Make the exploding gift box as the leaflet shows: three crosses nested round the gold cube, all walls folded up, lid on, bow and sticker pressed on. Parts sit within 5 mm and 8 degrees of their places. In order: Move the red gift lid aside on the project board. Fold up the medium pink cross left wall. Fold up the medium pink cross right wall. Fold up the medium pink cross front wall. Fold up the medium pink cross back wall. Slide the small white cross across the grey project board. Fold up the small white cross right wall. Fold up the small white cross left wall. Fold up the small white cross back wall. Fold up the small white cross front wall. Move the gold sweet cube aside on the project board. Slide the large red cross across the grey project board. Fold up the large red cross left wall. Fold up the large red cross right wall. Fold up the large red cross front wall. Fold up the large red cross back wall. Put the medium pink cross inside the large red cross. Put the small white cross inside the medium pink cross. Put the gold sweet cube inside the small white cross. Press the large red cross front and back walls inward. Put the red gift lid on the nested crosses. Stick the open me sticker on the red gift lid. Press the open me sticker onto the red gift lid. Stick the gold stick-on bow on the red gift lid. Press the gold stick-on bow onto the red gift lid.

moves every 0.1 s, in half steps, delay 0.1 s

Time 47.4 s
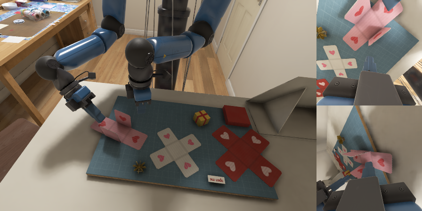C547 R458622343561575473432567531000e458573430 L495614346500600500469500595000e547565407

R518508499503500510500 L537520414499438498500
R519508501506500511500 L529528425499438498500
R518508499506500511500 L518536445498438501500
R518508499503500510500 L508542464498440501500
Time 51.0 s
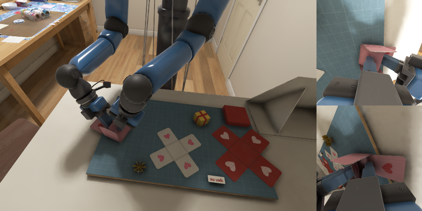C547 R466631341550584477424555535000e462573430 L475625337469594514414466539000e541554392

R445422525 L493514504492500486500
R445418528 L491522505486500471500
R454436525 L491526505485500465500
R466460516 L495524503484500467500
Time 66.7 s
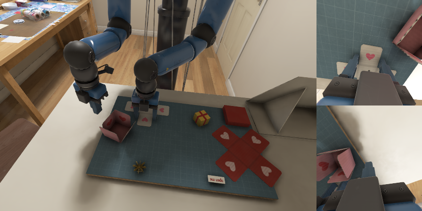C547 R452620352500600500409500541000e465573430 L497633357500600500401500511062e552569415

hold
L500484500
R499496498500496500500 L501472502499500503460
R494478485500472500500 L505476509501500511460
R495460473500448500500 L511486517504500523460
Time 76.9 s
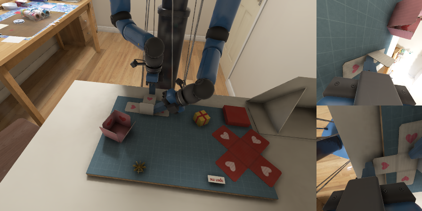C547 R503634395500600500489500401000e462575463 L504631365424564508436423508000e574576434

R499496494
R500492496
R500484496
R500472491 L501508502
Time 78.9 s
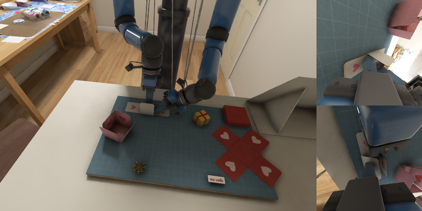C547 R500625371498599483489483402000e468576453 L507630365424564509436423507000e574576435

R500520491515500499500 L556434494
R499524489519500497500 L532456496
R498524492519500497500 L511486499
R498514496513500500500 L500498500
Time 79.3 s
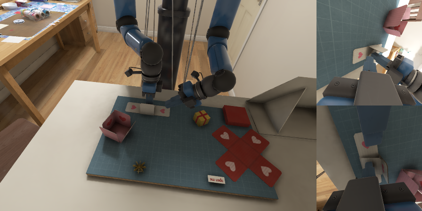C547 R501629369499600492489492401000e470576448 L518619364424564508436423507000e576576437

R500504500509500500500
hold
hold
hold
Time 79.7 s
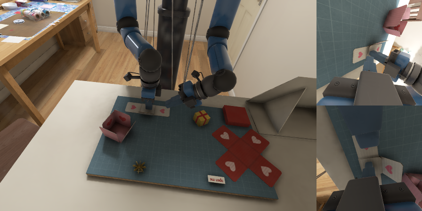C547 R500631369500600500489500401000e472575444 L518619364424564509436424507000e576576437

hold
hold
hold
hold
R501488506
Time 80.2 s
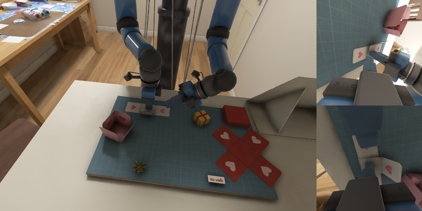C547 R500631369500600500489500401000e472575444 L518619364424564509436423507000e576576437

R501476515
R502472524
R504474532
R504484537
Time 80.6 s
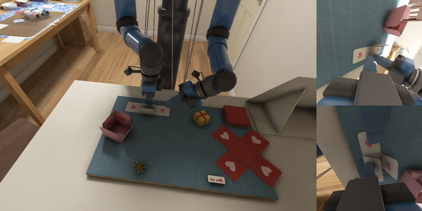C547 R501626373500600500489500401000e471576446 L518619364424564509436423507000e576576437

R503492535
R503494535
R503492535502504499500 L501500502499500498500
R494484547502524492500 L505504502499500485500
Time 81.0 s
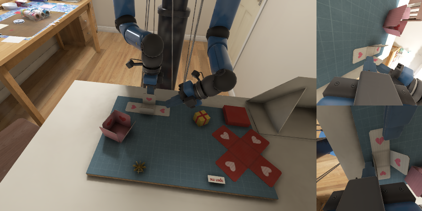C547 R502624381500600500489500401000e468576452 L518619364424565509436424507000e576576437

R485476556502544483500 L510510501496500472500
R479470537505556479500 L511510503495500466500
R476466506508562477500 L512510505497500465500
R476468477510564476500 L511512503497500465500
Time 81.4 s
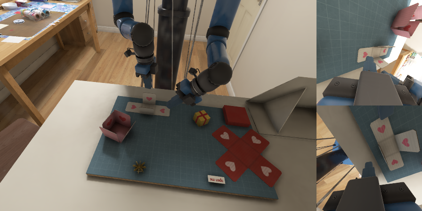C547 R498618389513599500456506411000e465575463 L520621364439579507421439509000e576576438

R478470455513562477500 L512512500497500465500
R480478443514560476500 L514512501495500466500
R481486440515560478500 L513512502495500466500
R484498442517560477500 L511510503497500465500
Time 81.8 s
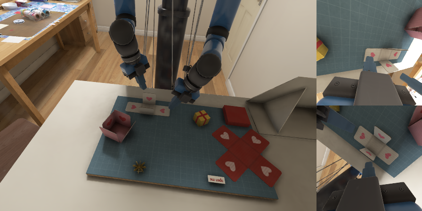C547 R493612379531595500422525442000e468575458 L523624365462592504408462510000e575576437

R487514448519560476500 L511508503497500465500
R493536463522560474500 L512510505497500465500
R497550479523556476500 L511510503495500466500
R503554496519544480500 L510508501496500472500
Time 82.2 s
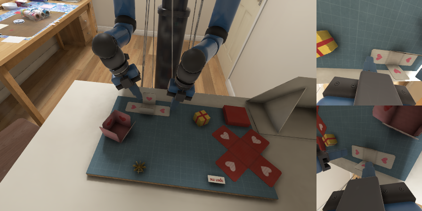C547 R491618369548588497413547488000e469576451 L526626366488599502401488511000e573576434

R504548507513532486500 L508506502498500480500
R503528510508516493500 L504502503499500489500
R502508504
L500500500
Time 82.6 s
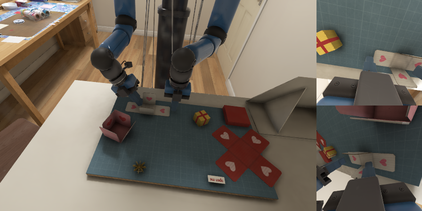C547 R492626370554584495417555509000e469576453 L527627366501600500401501511000e571575432

hold
R502502499 L500502500
R513516500 L500516500
R522530499500502500500 L502530499
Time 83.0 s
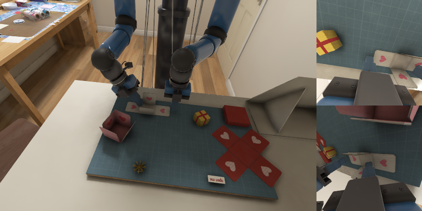C547 R492626370554584494417554509000e469576453 L527628366500600500401500511000e571575432

R518530499 L500526500
R506520499 L496516502
R500510500 L492508502
L487502501
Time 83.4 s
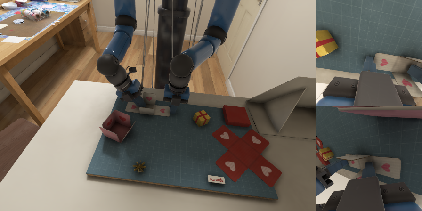C547 R495631369554584494417555510000e469576452 L526633366500600500401500511000e571575432

hold
L493500499
L495494498
L493486499
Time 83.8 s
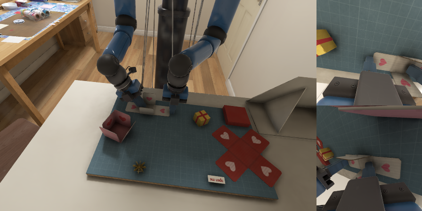C547 R495631369554584494417555510000e469576452 L525633366501600500401501511000e571575431

L491472500
R500506500 L485462501
L476458502
L470458503500502504500
